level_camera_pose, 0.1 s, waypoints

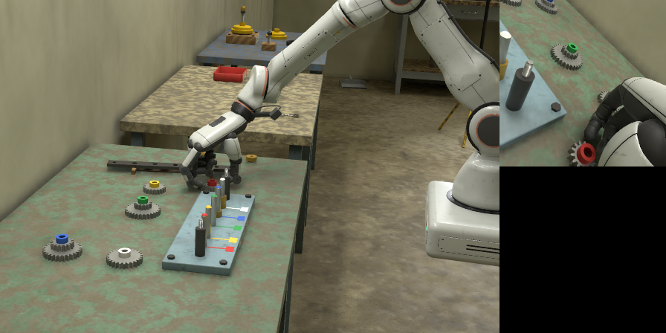R -66 627 1670, -2 100 -10, -93 -5 -37, 26, tips 23 34 154, 23 100 156, 9 62 105, -14 57 94, -30 56 84. Base. Camera 628, 2 32 95, 100 -5 0
R483657667498600490407495463026t500500500i500500500m500500500r500500500l500500500 B500500500

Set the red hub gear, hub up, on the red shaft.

R483658667498600490407495464026i499500500m500501500r499500499l500501499
